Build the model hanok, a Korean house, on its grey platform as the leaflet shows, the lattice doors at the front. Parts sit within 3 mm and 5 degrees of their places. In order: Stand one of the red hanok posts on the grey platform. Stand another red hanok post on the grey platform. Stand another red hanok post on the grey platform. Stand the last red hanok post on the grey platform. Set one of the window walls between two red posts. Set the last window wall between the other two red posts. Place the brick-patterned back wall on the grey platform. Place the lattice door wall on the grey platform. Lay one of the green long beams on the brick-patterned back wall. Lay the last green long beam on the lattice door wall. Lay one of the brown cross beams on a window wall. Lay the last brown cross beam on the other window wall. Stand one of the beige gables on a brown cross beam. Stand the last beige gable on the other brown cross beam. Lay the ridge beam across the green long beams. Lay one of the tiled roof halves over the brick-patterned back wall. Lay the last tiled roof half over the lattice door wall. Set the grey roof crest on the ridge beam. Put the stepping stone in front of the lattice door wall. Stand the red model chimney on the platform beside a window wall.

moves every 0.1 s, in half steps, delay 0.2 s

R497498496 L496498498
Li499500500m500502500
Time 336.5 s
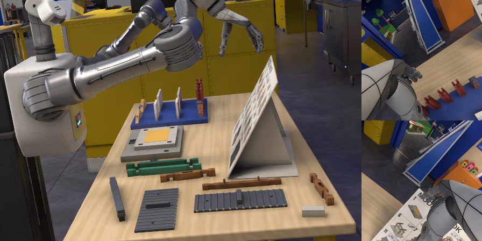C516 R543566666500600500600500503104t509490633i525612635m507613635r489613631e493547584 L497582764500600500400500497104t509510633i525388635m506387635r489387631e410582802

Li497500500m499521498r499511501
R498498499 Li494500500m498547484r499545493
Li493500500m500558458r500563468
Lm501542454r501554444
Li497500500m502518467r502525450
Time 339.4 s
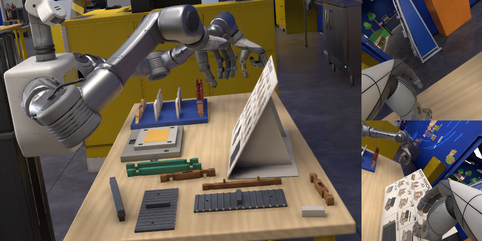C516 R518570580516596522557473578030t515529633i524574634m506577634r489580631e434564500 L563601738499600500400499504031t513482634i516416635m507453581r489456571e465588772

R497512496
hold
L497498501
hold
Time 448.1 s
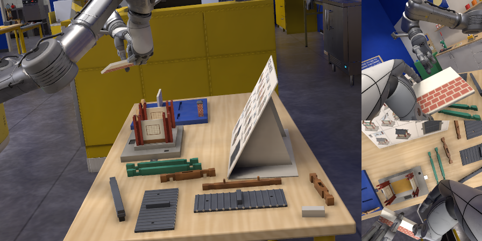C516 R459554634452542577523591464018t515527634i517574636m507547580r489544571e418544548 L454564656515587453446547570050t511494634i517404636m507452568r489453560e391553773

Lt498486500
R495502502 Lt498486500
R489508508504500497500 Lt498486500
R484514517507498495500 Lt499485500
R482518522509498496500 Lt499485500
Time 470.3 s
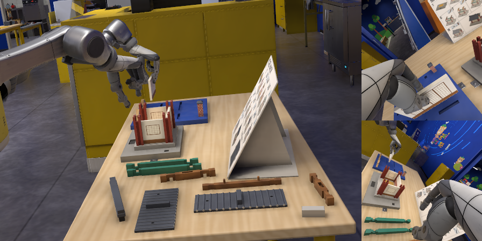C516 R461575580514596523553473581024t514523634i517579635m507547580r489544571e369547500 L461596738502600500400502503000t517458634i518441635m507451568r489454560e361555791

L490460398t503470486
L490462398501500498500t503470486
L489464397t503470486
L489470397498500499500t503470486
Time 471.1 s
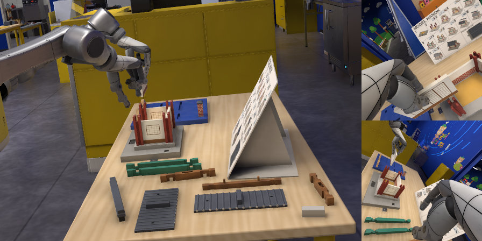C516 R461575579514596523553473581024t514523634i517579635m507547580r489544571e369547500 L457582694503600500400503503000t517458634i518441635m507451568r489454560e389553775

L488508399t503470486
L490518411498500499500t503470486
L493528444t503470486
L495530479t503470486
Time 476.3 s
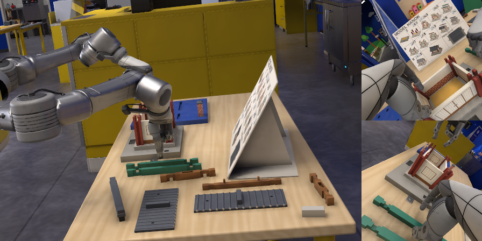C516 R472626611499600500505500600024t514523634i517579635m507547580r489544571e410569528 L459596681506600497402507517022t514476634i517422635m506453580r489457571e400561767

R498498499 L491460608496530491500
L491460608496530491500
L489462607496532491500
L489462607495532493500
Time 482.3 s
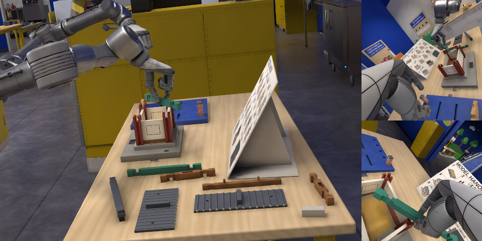C516 R477594646501600499590499544002t516537634i517560635m507549568r489546560e419544550 L455575753517596478442528577022t514476634i517422635m507453580r489457571e349550794

R501500541501536498500t504529488
R501498541501538498500t504529488
R501498541499538497500t504529488
R502500539499536497500t504529488e509492577
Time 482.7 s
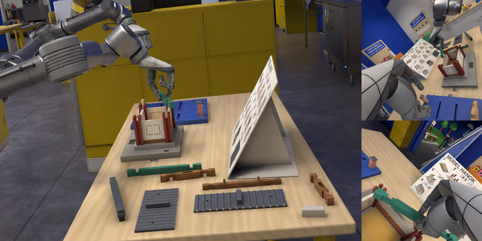C516 R478594656502600499598498518002t516537634i517560635m507549568r489546560e423543563 L455575753517596478442528577022t514476634i517422635m507453580r489457571e349550794

R501508537501534498500t504529488e507496573
R501518532501530498500t504529488
R500526518499518497500t504529488
R500528504t504529488
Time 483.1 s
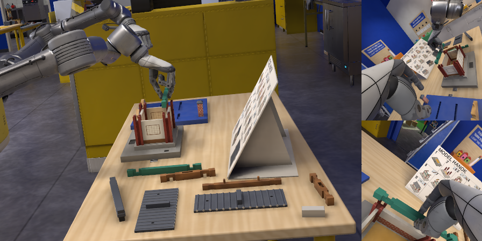C516 R479596664503600499600497491002t516537634i517560635m507549568r489546560e425542578 L455575753517596478442528577022t514476634i517422635m507453580r489457571e349550794

R499520497500500500500t504529487
Rt504529487
R496498498t504529488
Rt504529488
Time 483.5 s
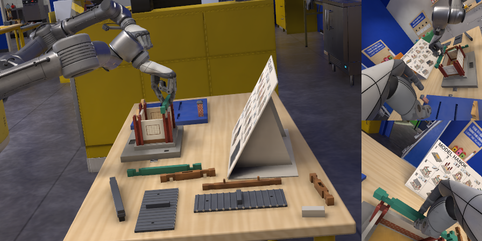C516 R479601666503600498599497486002t516537634i517560635m507549568r489546560e426545583 L455575753517596478442528577022t514476634i517422635m507453580r489457571e349550794

Rt504529488
Rt504529488
Rt504529488
Rt504529488
Rt504529488
Rt504529488
Rt504529488
Rt504529488
Rt504529487
R499498497500496500500t504529487
R499498497502494501500t504529488
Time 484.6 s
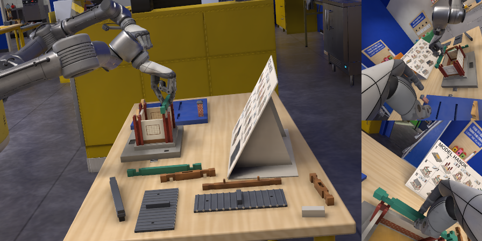C516 R479601666503600498599497486001t516537634i517560635m507549568r489546560e426545583 L455575753517596477442528577022t514476634i517422635m507453580r489457571e349550794

R497498496502494501500t504529488
R497498496t504529488
R499498497500496500500t504529488
Rt504529488
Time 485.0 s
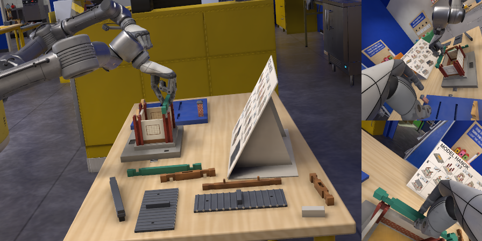C516 R479601666503600499599497490001t516537634i517560635m507549568r489546560e426545582 L455575753517596477442528577022t514476634i517422635m507453580r489457571e349550794

R499498497503498499500t504529487
Rt504529487
R496498498500500500500t504529487
Rt504529488
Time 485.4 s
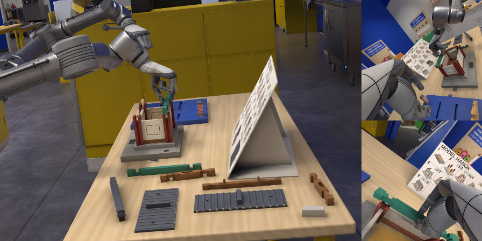C516 R479601666503600500600497492001t516537634i517560635m507549568r489546560e426545581 L455575753517596477442528577022t514476634i517422635m507453580r489457571e349550794

Rt504529488
Rt504529488
R499500497t504529488
R499506497t504529488
R499512497500498500500t504529487
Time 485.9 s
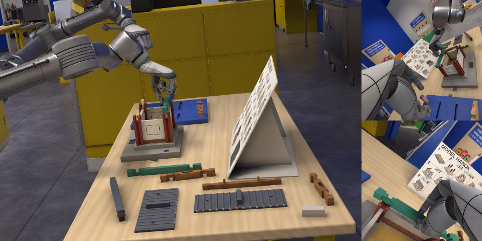C516 R479601666503600499600497492001t516537634i517560635m507549568r489546560e426545581 L455575753517596477442528577022t514476634i517422635m507453580r489457571e349550794

R496518498t504529487
R496518498t504529487
R498516499t504529488
R499514497t504529488
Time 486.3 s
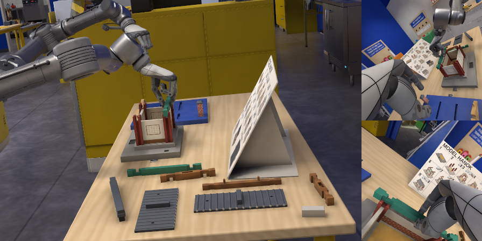C516 R479604666502600499600497492001t516537633i517560635m507549568r489546560e426547581 L455575753517596478442528577022t514476634i517422635m507453580r489457571e349550794

R497508496t504529488
Rt504529488
Rt504529488
Rt504529488
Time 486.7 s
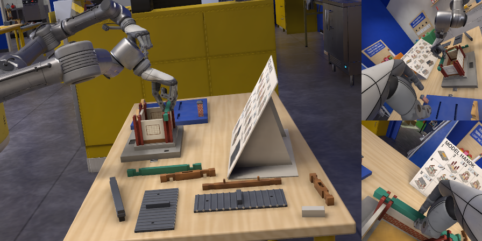C516 R479607666503600499600497493001t516537633i517560635m507549568r489546560e427549581 L455575753517596477442528577022t514476634i517422635m507453580r489457571e349550794

R498500499t502522492i504478491
Rt501508498i501492498
R499502497t500499500i500501500
R499502497
hold
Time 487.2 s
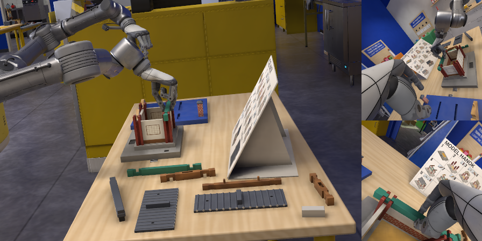C516 R479607666503600499600497493003t516536634i517561636m507549568r489546560e427549581 L455575753517596478442528577022t514476634i517422635m507453580r489457571e349550794

R498498499t500500499i500501500
R496494498t500498500i500503500
Rt499494500i499508500m500499503r500499503
R499494497t499491500i499512499m500499505r500498506
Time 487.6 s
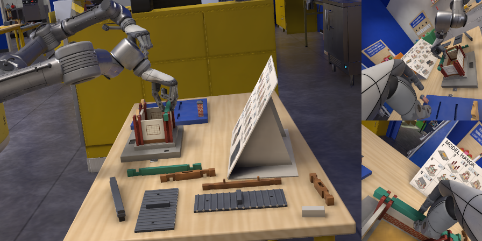C516 R479607666502600499600497493005t516534633i517563636m507549568r489546560e427549581 L455575753517596477442528577022t514476634i517422635m507453580r489457571e349550794

R499494497t498490500i499513500m500499509r500497507
R498490499r500498507
R496474498r500499505e496480507
R497458494500498500500m500500502
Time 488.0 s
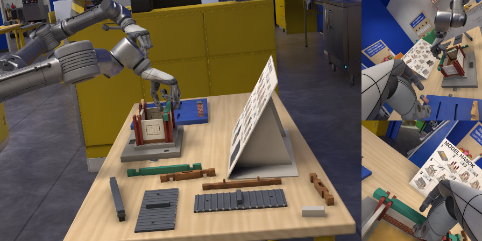C516 R479606666503600499600497492021t514525634i516576635m507547575r489544567e427549581 L455575753517596477442528577022t514476634i517422635m507453580r489457571e349550794

R496454478500486500500m499500502r500500502
R496462460500472500500m499500502 L497498496
R497476444500464500500m500500502
R495490441499462502500m500500502
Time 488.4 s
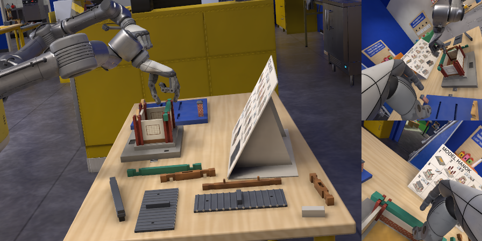C516 R479598663503600499600497499024t514522634i516578635m507547578r489543571e425544578 L455575753517596477442528577022t514476634i517422635m507453580r489457571e349550794

R495494441499460502500
R494496443501460503500
R494496443501460503500
R495498441501462503500e476504433
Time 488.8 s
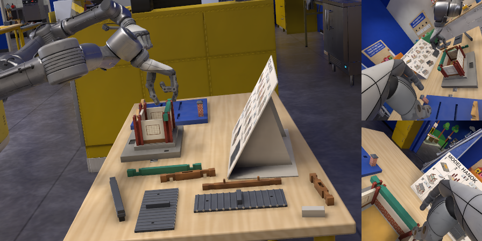C516 R478596651502600499596498528024t514522634i516579635m507547580r489543571e423544561 L455575753517596477442528577022t514476634i517422635m507453580r489457571e349550794

R495498441500462500500
R495500441500460500500
R495506441501460503500
R497512442501462503500
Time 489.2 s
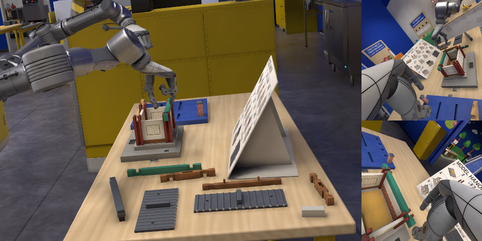C516 R477596639502600499584498554024t514522634i516579635m507547580r489543571e417545546 L455575753517596477442528577022t514476634i517422635m507453580r489457571e349550794

R497522442499462502500
R495528441499460502500
R495532441501460503500
R495538441501460503500
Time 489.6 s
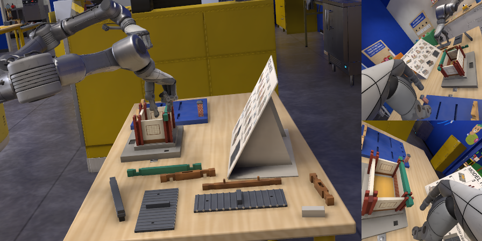C516 R477600627501600500565500576024t514522634i516579635m507547580r489543571e412548534 L455575753517596477442528577022t514476634i517422635m507453580r489457571e349550794

R497542442500460500500
R497542442500462500500
R494542443499462502500
R494542443499460502500e501532494
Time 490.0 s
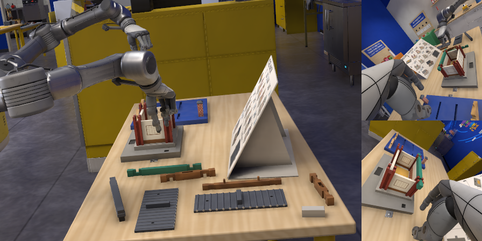C516 R476608615501600500539499592024t514522634i516579635m507547580r489543571e408555527 L455575753517596477442528577022t514476634i517422635m507453580r489457571e349550794

R496546444499462502500e502532496
R496550448499466502500
R495550466499476502500
R498542483499488502500
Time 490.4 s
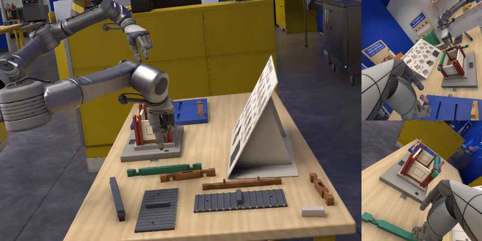C516 R475618603500600500512500599024t514522634i516579635m507547580r489543571e406561523 L455575753517596477442528577022t514476634i517422635m507453580r489457571e349550794

R498522495
R499506497498498499500
hold
hold
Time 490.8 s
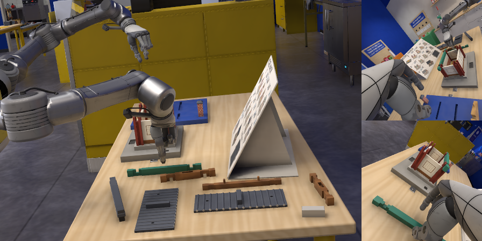C516 R475625600499600500504500600024t514522634i516579635m507547580r489543571e407567523 L455575753517596478442528577022t514476634i517422635m507453580r489457571e349550794

R498506499i500498500
R496516498t501504501i500495500
R496530498i500495500
R497540496t501504500i500495500
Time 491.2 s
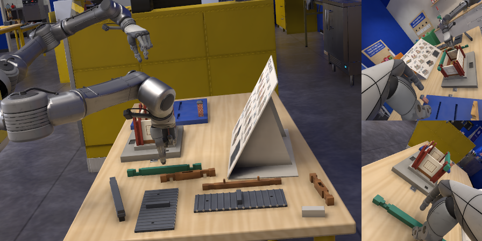C516 R475627600500600500503500600024t514522634i516578636m507547580r489543571e407567524 L455575753517596478442528577022t514476634i517422635m507453580r489457571e349550794

R499536497t501505500i500495500
R498524499t501505500i500495500e506510505
Ri500494500e504502505
R498500499t501504500i500494500
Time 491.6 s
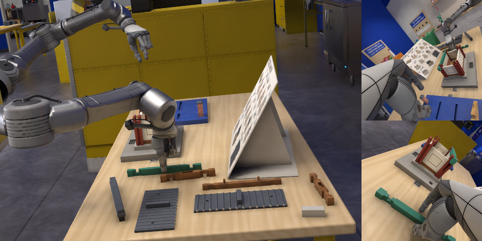C516 R475634599499600500503500600015t515528634i517572636m507547580r489543571e407571524 L455575753517596478442528577022t514476634i517422635m507453580r489457571e349550794

Rt501504500i500494500
Rt501505500i501494500
Rt501504500i501494500
Rt501504500i501494500
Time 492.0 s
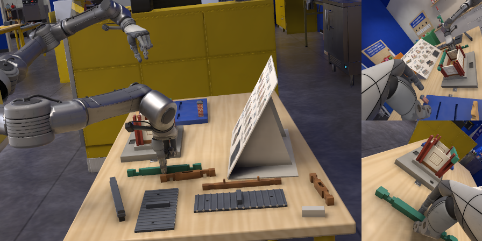C516 R475635599500600500503500600006t516533634i517565636m507547580r489543571e407571524 L455575753517596478442528577022t514476634i517422635m507453580r489457571e349550794

Rt501505499i501493498
R496498498t502517494i503483492m500500497r500501498
R496486498t503528488i505473486r500500497
R498470499t503531486i505471485m500500496r500500497
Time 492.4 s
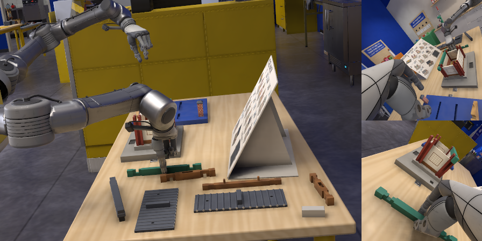C516 R475635599500600500503500600003t516535635i518561636m507547580r489543571e407571524 L455575753517596478442528577022t514476634i517422635m507453580r489457571e349550794

R498462499t503530487m500500497r500500497
R498464499t503530488m500500497r500500497
R498478499t503529488m500500497r500500497
R499492497t503530487m500500497r500500497
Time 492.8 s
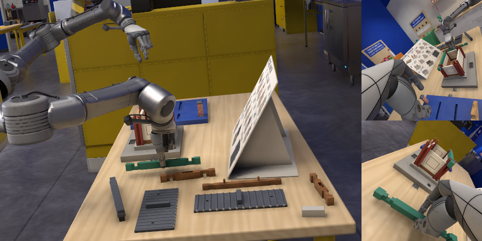C516 R475629599500600500503500600001t516537634i518560635m507547576r489543567e407569523 L455575753517596477442528577022t514476634i517422635m507453580r489457571e349550794

Rt503530487m500500497r500501497
R498498499t503530487m500500497r500501497
Rt503530487m500500497r500501497
Rt503529487m500500497r500501498
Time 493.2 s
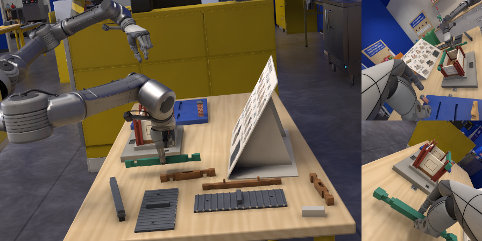C516 R475628599500600500503500600001t516537634i518560635m507547572r489544563e407568523 L455575753517596478442528577022t514476634i517422635m507453580r489457571e349550794

Rt503529487m500501497
Rt503529487r500502499
Rt503529488
Rt503529488
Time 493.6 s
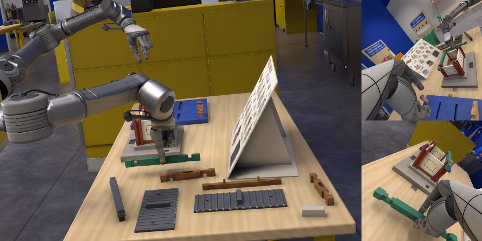C516 R475628599500600500503500600001t516537634i518561635m507548568r489546561e407568523 L455575753517596478442528577022t514476634i517422635m507453580r489457571e349550794

R497498501t503529488
Rt503529488
R496492503500504500500t503529488
R496478507500508500500t503529488
R492460519501514498500t503529488e496474498
R486444536501526498500t503529488e497458501
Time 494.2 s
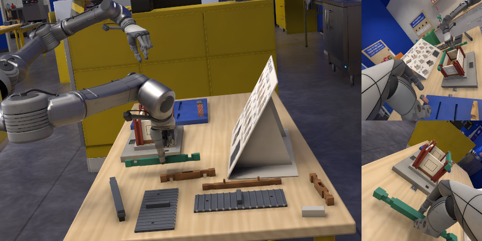C516 R474627600500600500504500600001t516537634i518560635m507549568r489547560e407568523 L455575753517596478442528577022t514476634i517422635m507453580r489457571e349550794

R481434549500534500500t503529488
R480432555500538500500t503529488
R482430556501540498500t503529488
R480432555501540498500t503529488
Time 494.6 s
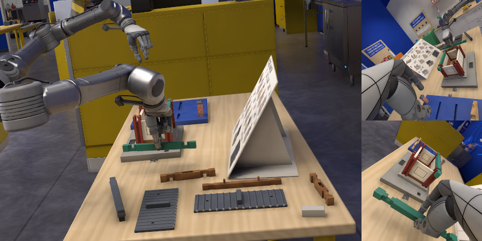C516 R472617607500600499522501598001t516537634i518560635m507549568r489547560e406560523 L455575753517596478442528577022t514476634i517422635m507453580r489457571e349550794

R480434555503538499500t503529488
R482436556503538499500t503529488
R480450555500538500500t503529488
R480466555501540498500t503529488
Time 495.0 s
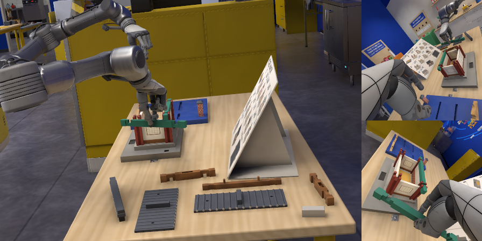C516 R469602619500600500549500587001t516537634i518560635m507549568r489547560e405550526 L455575753517596477442528577022t514476634i517422635m507453580r489457571e349550794

R481482553501540498500t503529488e523480539
R481492553501538498500t503529488e526484545
R480496555503538499500t504529488e529488553
R482498556502540501500t504529488
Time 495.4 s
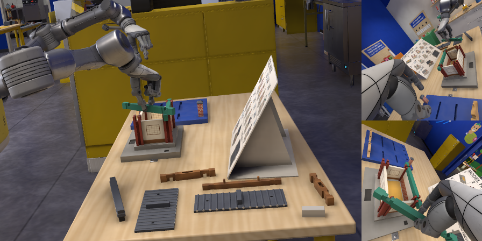C516 R465595631501600500572500570001t516537634i518560635m507549568r489547560e409543533 L455575753517596478442528577022t514476634i517422635m507453580r489457571e349550794

R480496555500540500500t504529488
R480496555501538498500t504529488
R480498555501538498500t504529488
R481498553500538500500t504529488
